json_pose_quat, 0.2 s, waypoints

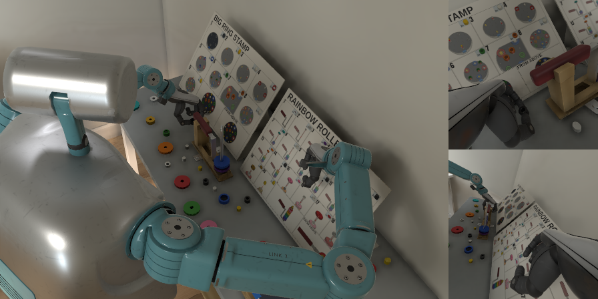R 520 -230 1003, -18 26 -95, 82 57 0, 12, tips 17 28 106, 17 67 107, 6 43 74. L 603 245 826, -10 -29 -95, -94 34 0, 4, tips 18 -32 106, 18 -60 108, 6 -43 66. Base. Camera -254 -628 1975, 53 45 -72, 66 -75 1
{"right": {"position": [0.520, -0.230, 1.003], "rotation": [0.140, -0.455, -0.876, -0.074], "gripper": 0.012, "thumb": [0.017, 0.028, 0.106], "index": [0.017, 0.067, 0.107], "middle": [0.006, 0.043, 0.074]}, "left": {"position": [0.603, 0.245, 0.826], "rotation": [0.127, 0.567, -0.809, 0.089], "gripper": 0.004, "thumb": [0.018, -0.032, 0.106], "index": [0.018, -0.060, 0.108], "middle": [0.006, -0.043, 0.066]}, "base": [0.000, 0.000, 0.000]}

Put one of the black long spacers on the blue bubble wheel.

{"left": {"position": [0.602, 0.241, 0.864], "rotation": [0.128, 0.566, -0.809, 0.089], "gripper": 0.002, "thumb": [0.018, -0.033, 0.106], "index": [0.018, -0.057, 0.107], "middle": [0.006, -0.044, 0.067]}}
